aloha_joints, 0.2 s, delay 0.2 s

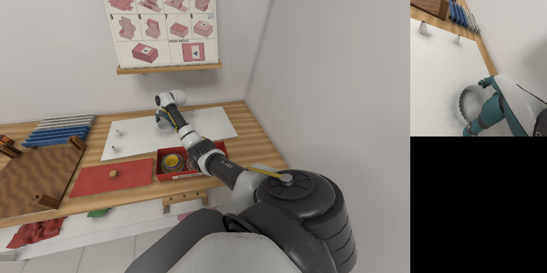R joints 49 7 60 21 -75 -26, 671 -253 51, 0 0 -100, 92 39 0, 96, tips 15 -12 123, 24 105 125, 6 106 125, -10 40 66, -22 39 60. Torso joints 359. Base. Camera 69 -53 608, 51 -43 -75, -63 -78 2
[0.860, 0.125, 1.050, 0.367, -1.301, -0.456, 1.00, 0.015, -0.012, 0.123, 0.024, 0.105, 0.125, 0.006, 0.106, 0.125, -0.010, 0.040, 0.066, -0.022, 0.039, 0.060, 0.359, 0.000, 0.000, 0.000]

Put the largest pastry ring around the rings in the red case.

[0.854, 0.123, 1.038, 0.368, -1.283, -0.462, 1.00, 0.015, -0.012, 0.123, 0.024, 0.106, 0.125, 0.006, 0.106, 0.125, -0.010, 0.040, 0.066, -0.022, 0.039, 0.060, 0.359, 0.000, 0.000, 0.000]
